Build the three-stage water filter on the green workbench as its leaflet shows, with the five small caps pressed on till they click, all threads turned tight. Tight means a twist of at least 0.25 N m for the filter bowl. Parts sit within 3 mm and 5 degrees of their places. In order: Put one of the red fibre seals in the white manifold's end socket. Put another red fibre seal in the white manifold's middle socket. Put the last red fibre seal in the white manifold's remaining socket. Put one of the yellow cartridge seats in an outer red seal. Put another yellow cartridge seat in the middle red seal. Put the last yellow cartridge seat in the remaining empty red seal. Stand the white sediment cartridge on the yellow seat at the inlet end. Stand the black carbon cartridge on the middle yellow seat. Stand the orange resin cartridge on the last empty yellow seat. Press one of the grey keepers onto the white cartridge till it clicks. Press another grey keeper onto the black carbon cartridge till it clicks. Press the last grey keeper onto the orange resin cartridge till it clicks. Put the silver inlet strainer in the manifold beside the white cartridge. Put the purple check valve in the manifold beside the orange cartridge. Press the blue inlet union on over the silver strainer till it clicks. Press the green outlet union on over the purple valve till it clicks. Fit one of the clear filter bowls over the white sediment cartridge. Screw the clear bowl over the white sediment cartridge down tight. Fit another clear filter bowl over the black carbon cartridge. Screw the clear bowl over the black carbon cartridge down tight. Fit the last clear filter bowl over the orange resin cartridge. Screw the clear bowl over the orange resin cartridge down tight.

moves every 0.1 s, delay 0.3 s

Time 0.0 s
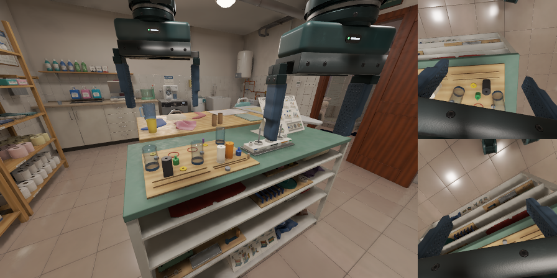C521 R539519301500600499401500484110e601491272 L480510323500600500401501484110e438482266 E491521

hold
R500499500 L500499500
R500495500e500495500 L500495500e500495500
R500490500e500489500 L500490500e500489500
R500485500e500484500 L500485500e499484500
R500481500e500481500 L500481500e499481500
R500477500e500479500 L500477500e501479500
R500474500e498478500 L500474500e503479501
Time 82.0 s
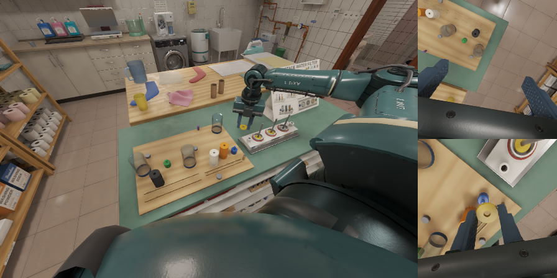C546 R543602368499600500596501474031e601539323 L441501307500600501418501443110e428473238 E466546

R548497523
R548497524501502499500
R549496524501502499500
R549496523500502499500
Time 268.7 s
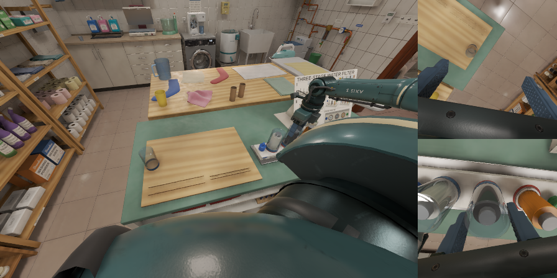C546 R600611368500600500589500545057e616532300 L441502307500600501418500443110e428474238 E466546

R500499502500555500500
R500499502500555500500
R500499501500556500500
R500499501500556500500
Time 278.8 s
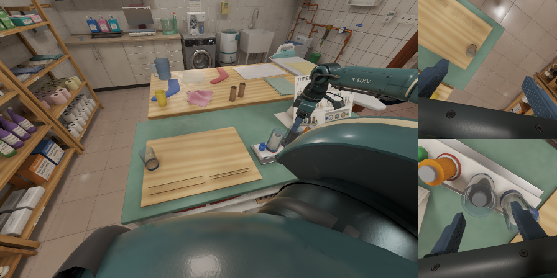C546 R595598368500600500446500416068e616529298 L441502307500600501418500443110e428474238 E466546

R446499492499483500500
R445502492499483501500
R445503493500482501500
R446503492500482500500
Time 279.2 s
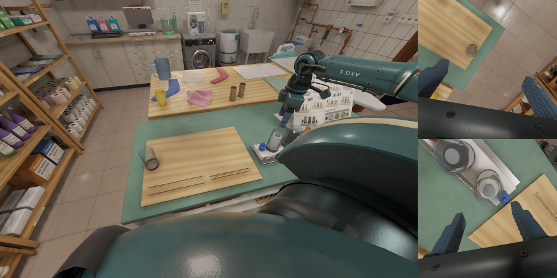C546 R574591365500600500471500404069e614531303 L441502307500600501418500443110e428474238 E466546

R446502492500482500500
R445502492500482501500
R446503492500483501500
R446503492500483500500e465517530
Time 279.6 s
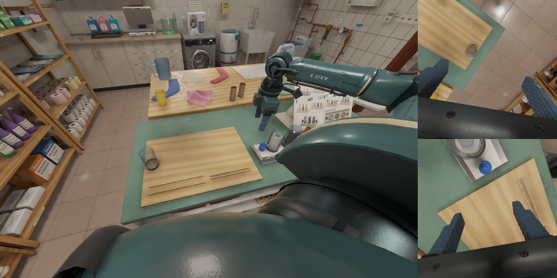C546 R551592362500600499497499400072e608538315 L441502307500600501418500443110e428474238 E466546

R446503492500482500500e461514529
R446502492501482500500
R446503492501482500500
R446503492500483501500
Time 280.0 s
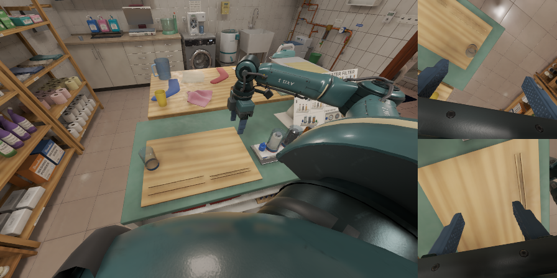C546 R528594359500600499523499403072e594547328 L441502307500600501418500443110e428474238 E466546

R446503492500483501500
R446503492500482500500
R446502492501482500500
R446503491501482501500
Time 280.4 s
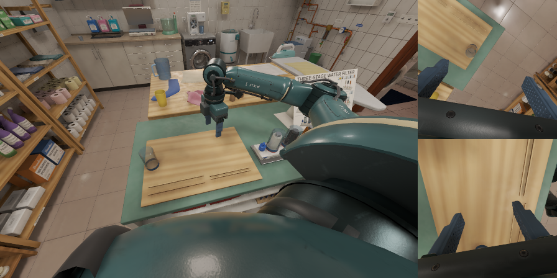C546 R505595356500600500548500412072e575553338 L441502307500600501418500443110e428474238 E466546

R446503492501482501500
R447504492500483500500
R447507492500482500500
R449511493501481501500
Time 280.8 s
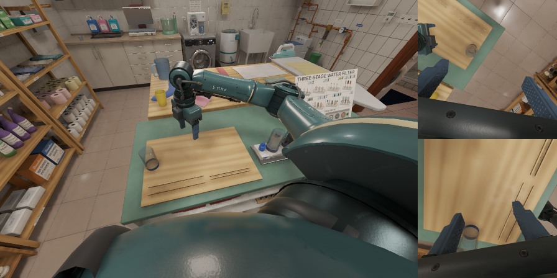C546 R478596352500600500572500430072e548556344 L441502307500600501418500443110e428474238 E466546

R455516494501482501500
R463520495501484501500
R476522497501488501500
R488520499500492501500
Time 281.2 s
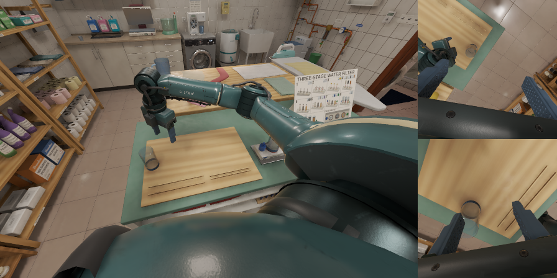C546 R458599350500600499586499449072e531556342 L441502307500600501418500443110e428474238 E466546

R496512500
hold
hold
R501501501500500500500
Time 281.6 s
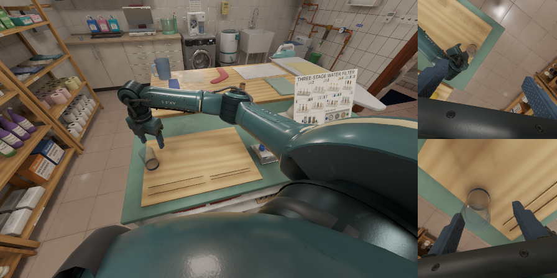C546 R447608348500600500594500466072e520558339 L441502307500600501418500443110e428474238 E466546

hold
hold
hold
hold
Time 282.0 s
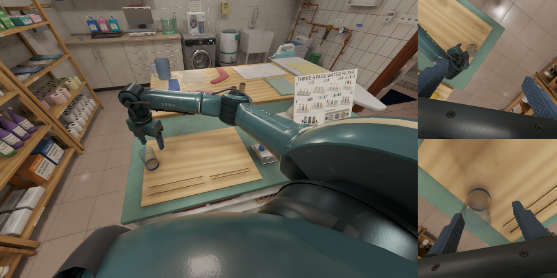C546 R447609348500600500595500467072e520559339 L441502307500600501418501443110e428474238 E466546

hold
R499501500
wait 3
B500501500
B502506499
B505514499
B507521498
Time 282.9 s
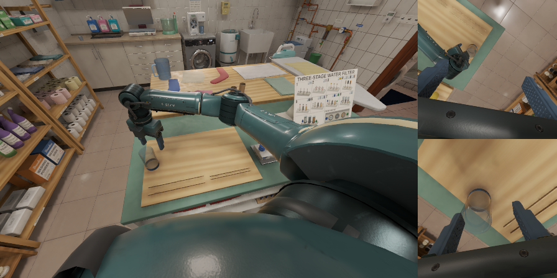C546 R447609348500600499594500467072e520559339 L441502307500600501418501443110e428474238 E466546

B507522498
B505517498
B503508499
hold
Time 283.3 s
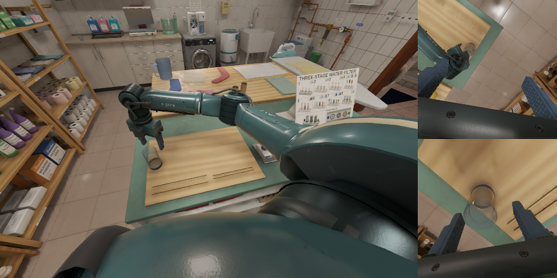C546 R446609348500600499594500467072e520559339 L441502307500600500418500443110e428474238 E466546

hold
hold
hold
hold
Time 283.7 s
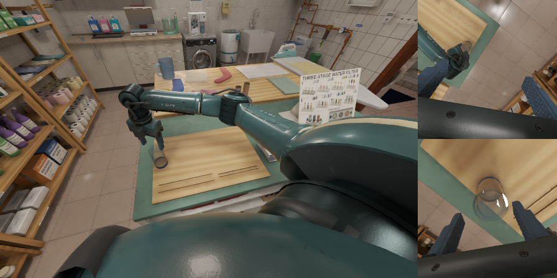C546 R447609348500600500594500467072e520559339 L441502307500600501418501443110e428474238 E466546

hold
R501501497
R502502494500499500500
hold
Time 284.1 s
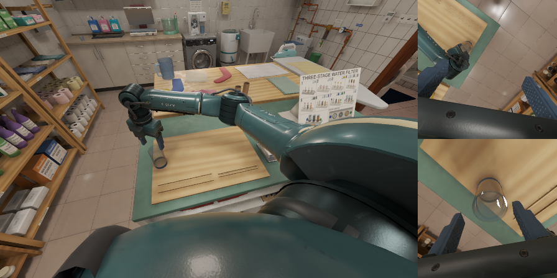C546 R447609348500600499594500467072e520559339 L441502307500600501418501443110e428474238 E466546

hold
hold
R500510500
R500519501500500499500
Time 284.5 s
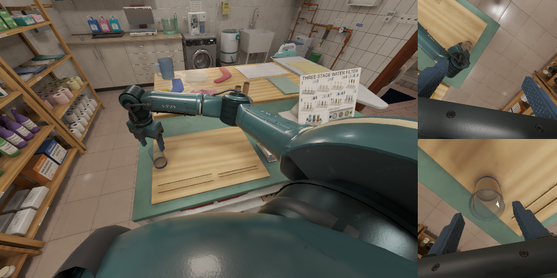C546 R447610347500600500595500468072e521560339 L441502307500600501418501443110e428474238 E466546

R501523501
R501520501
R501515500
R500509500
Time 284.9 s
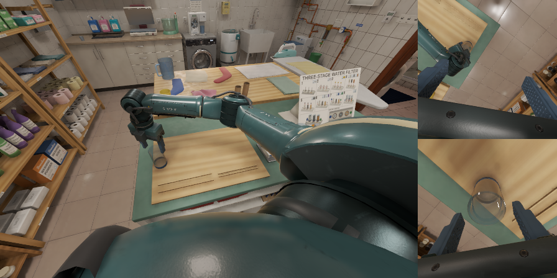C546 R447614347500600499595499468072e520561338 L441502307500600501418501443110e428474238 E466546

R500505500
hold
hold
R500500500500500500474
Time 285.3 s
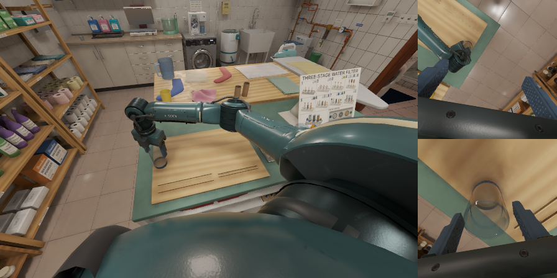C546 R447620347501600499595499468072e520564337 L441502307500600501418500443110e428474238 E466546

hold
hold
hold
hold
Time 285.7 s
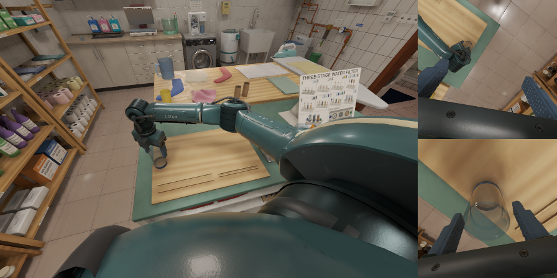C546 R447621347501600499595499468071e520564337 L441502307500600501418501443110e428474238 E466546

hold
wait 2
R507496502500498500500
R515491505500496500500
R526486509500493500500
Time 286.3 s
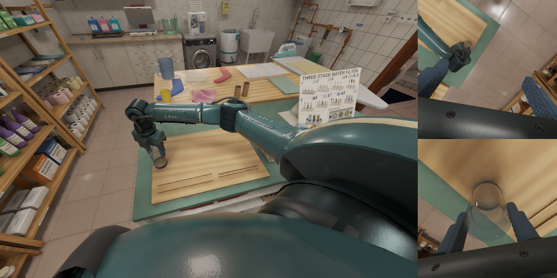C546 R447621347501600499595499468057e520564337 L441502307500600501418501443110e428474238 E466546

R535483512500490500500
R542481514500488500500
R545480514500486500500
R543481514500485500500
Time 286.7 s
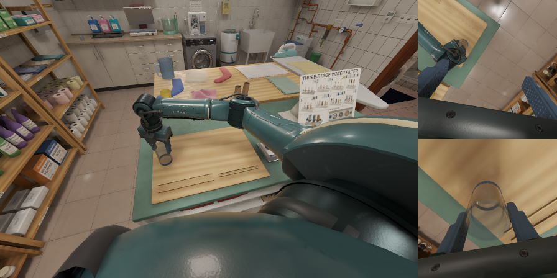C546 R456617350501600500597499476057e527563340 L441502307500600501418501443110e428474238 E466546

R540482513499486500500
R531486510499489499500
R522491507500492499500
R511495504
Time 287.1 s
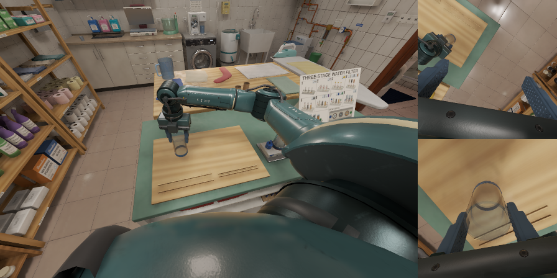C546 R474608356500600500600500496057e545559343 L441502307500600501418501443110e428474238 E466546

R504498501500499500500
hold
hold
B500499499
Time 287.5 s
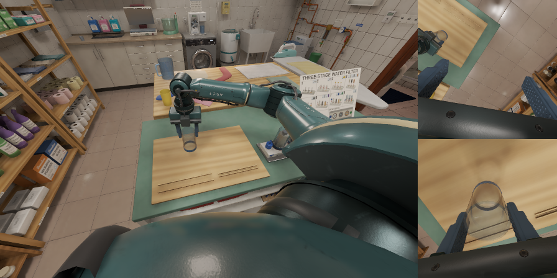C546 R482605358501600500600499506057e554556343 L441502307500600501418501443110e428474238 E466546

B499495492
B496487479
R501500501 B493479465
B492474456
B492473455
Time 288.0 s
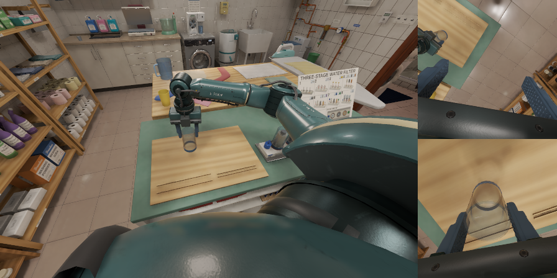C546 R483605358501600500600499506057e554556344 L441502307501600501418501443110e428474238 E466546

B493476460
B495483471
B497492486
hold
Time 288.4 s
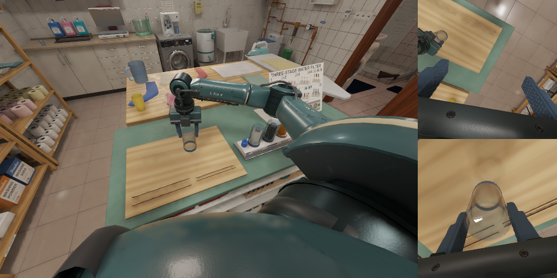C546 R482605358500600500600500506057e551556343 L441502307500600500418500443110e426474236 E466546

hold
hold
hold
hold
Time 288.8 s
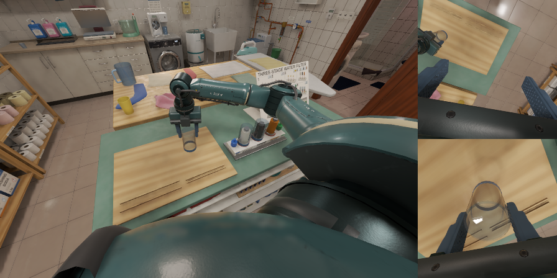C546 R482605358500600500600500506057e554556343 L441502307500600501418500443110e428474238 E466546

hold
hold
R502486501500497500500
R506472502500494500500
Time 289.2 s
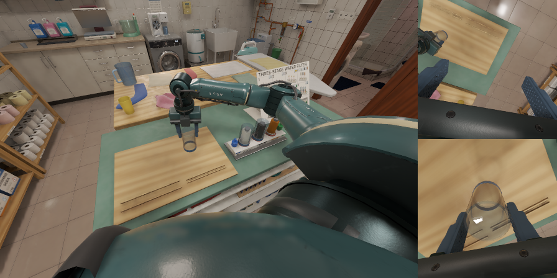C546 R482605358500600500600500506057e554556343 L441502307500600501418500443110e428474238 E466546

R516462505500490500500
R527460508500487500500
R537465512500485500500
R544474515500485500500
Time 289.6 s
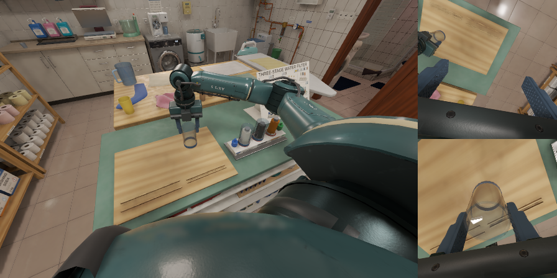C546 R485595359501600500599499515057e557552344 L441502307500600501418501443110e428474238 E466546

R548482516500485500500
R550487516500485500500
R550490516500486500500
R551493517500486500500
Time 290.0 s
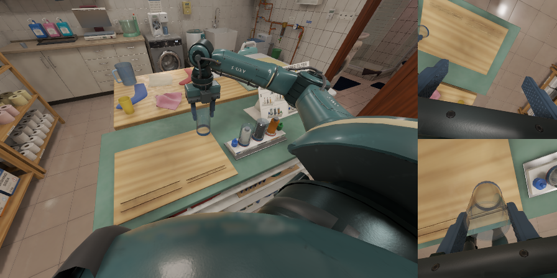C546 R501584364500600500594500534057e567547342 L441502307500600501418501443110e428474238 E466546

R551493517500486500500
R551493517500486500500
R551493516500486499500
R552493517501486499500
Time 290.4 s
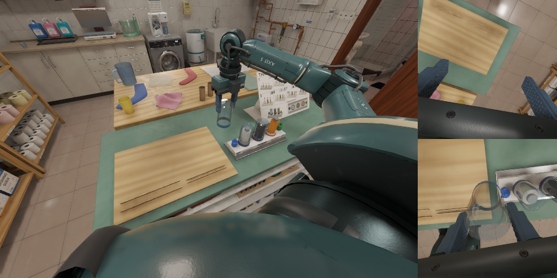C546 R522580370500600500585501553057e583544336 L441502307500600501418501443110e428474238 E466546

R552493517501486500500
R552494517500486500500
R551495516500486499500
R551495516500486499500
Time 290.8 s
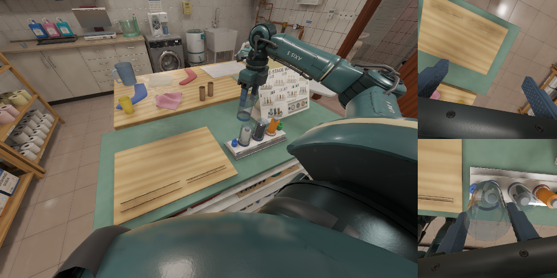C546 R545577377500600500572500569057e595542328 L441502307500600501418501443110e428474238 E466546

R551498517500486500500
R551503516501486500500
R547512515501487499500
R538520512500487499500
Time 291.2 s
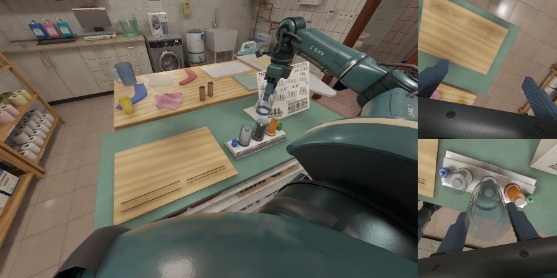C546 R567574384500600499556501583057e601540322 L441502307500600501418501443110e428474238 E466546

R524524508500490500500
R512521504501493500500
R504512501
R500504499
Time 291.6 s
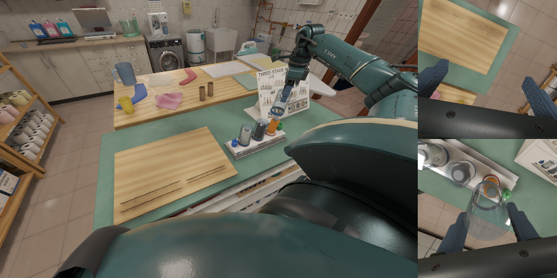C546 R585580389500600499539501592057e603540320 L441502307500600501418501443110e428474238 E466546

hold
hold
R500511500499500500500
R500524500
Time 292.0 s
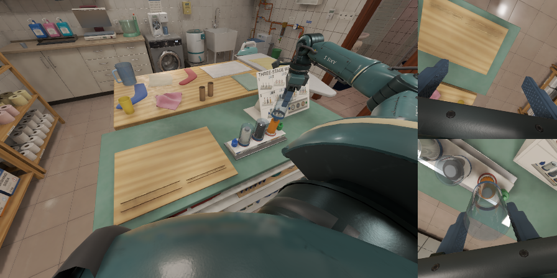C546 R587585390500600500535500594057e605540319 L441502307500600501418501443110e428474238 E466546

R500531501
R500532500
R500533499
R500532499
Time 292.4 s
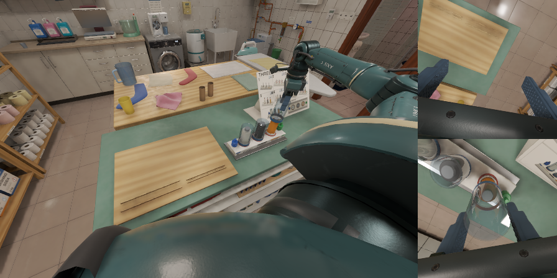C546 R587592390500600499535501594057e604540319 L441502307500600501418501443110e428474238 E466546

R500526500
R500519500
R499512500
R499508499
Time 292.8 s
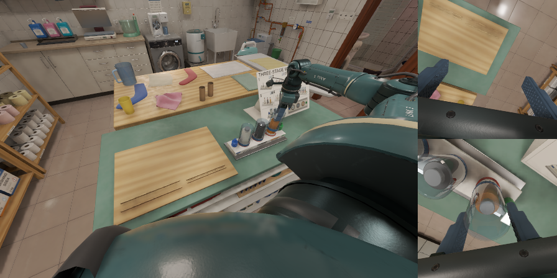C546 R587605390500600499535501594057e604542319 L441502307500600501418501443110e428474238 E466546

hold
hold
hold
R501502499499511500500
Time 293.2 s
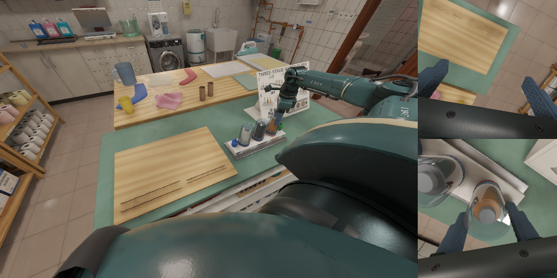C546 R586610390500600499535501594057e604543319 L441502307500600501418501443110e428474238 E466546

R501501499499530500500
R501501499499543500500
R501501499499548500500
R501501499499549500500
R501501499499549500500
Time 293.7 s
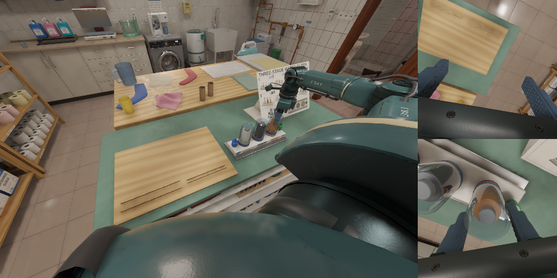C546 R586610390500600499560501580057e604543319 L441502307500600501418501443110e428474238 E466546

R502501500499548500500
R502501500499548500500
R502501500499549500500
R502501500498549500500
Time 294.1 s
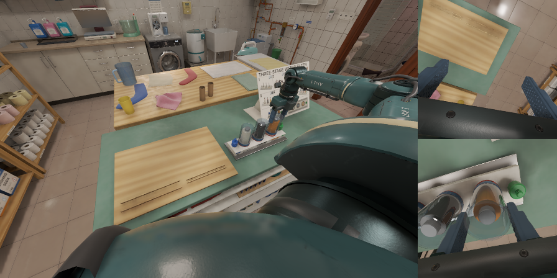C546 R586610390500600500596500529057e604543319 L441502307500600501418501443110e428474238 E466546

R502501500499549500500
R503501499499549500500
R503501499499549500500
R503501499499549500500
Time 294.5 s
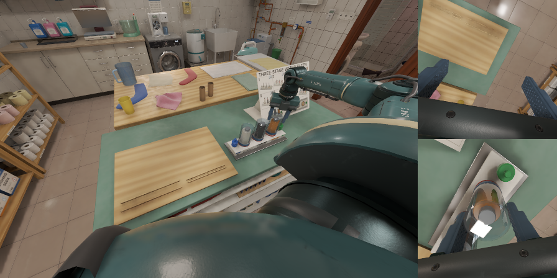C546 R586610390500600499592500460057e604543319 L441502307500600501418501443110e428474238 E466546

R503501499499548500500
R503501499499548500500
R503501499498549500500
R504501498498549500500
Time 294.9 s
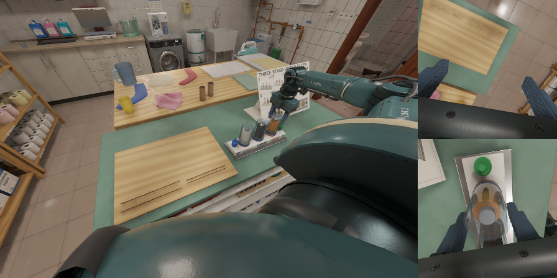C546 R586610390500600500542500409057e604543319 L441502307500600501418501443110e428474238 E466546

R504501498498549500500
R504501498498548500500
R503501497498534500500
R503501497498515500500
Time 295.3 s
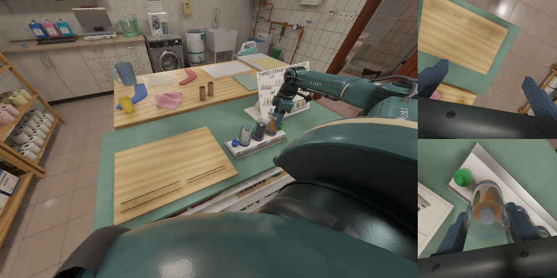C546 R586610390500600500473500404057e604543319 L441502307500600501418501443110e428474238 E466546

R503501497498504501500
hold
hold
R502501498
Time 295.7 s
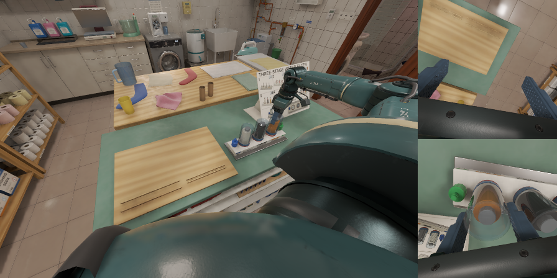C546 R586610390500600500431501428057e604543319 L441502307500600501418501443110e428474238 E466546

R500501499498500501510
R500501500498500501509
hold
hold
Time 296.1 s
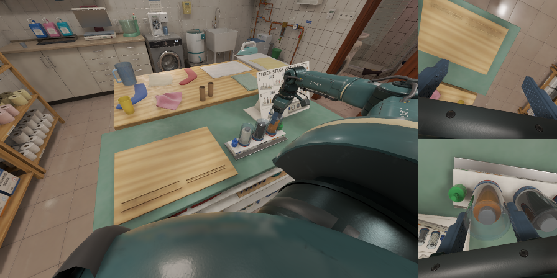C546 R586610391500600500430500428058e604543319 L441502307500600501418501443110e428474238 E466546

R499499500500496500500
R500500500500477500500
R500500500500457500500
R500500500500447500500
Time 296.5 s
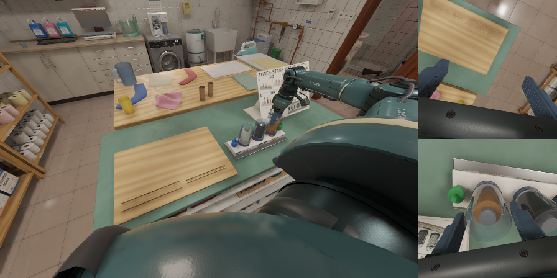C546 R586611391500600499431499428066e603544320 L441502307500600501418501443110e428474238 E466546

R500500500501445501500
R500500499501445501500
R500500499501445500500
R500500500500445500500
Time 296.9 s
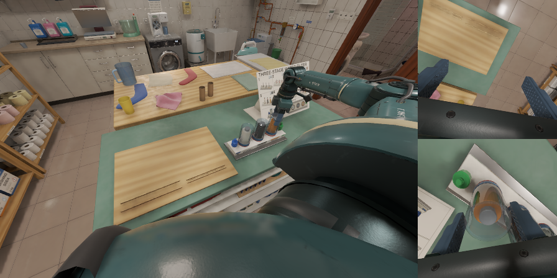C546 R586610391500600499486499401066e603544320 L441502307500600501418501443110e428474238 E466546

R500500501500445500500
R500500501501445500500
R500500500501445501500
R500500499500445501500
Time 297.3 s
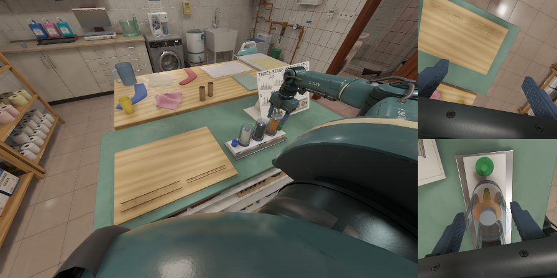C546 R586610391500600499562499422066e603544320 L441502307500600501418501443110e428474238 E466546

R500500500500445500500
R500500500501444500500
R500500500501444500500
R500500500500445501500
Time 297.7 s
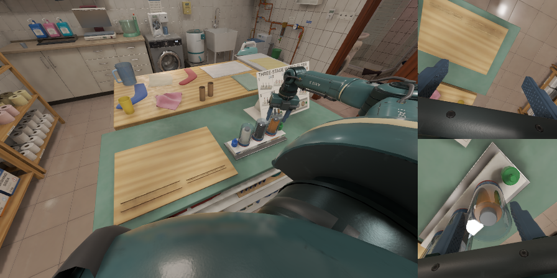C546 R586610391500600499600500502066e603544320 L441502307500600501418501443110e428474238 E466546

R500500500500445501500
R500501500500445500500
R500500500501445500500
R500500500501445501500
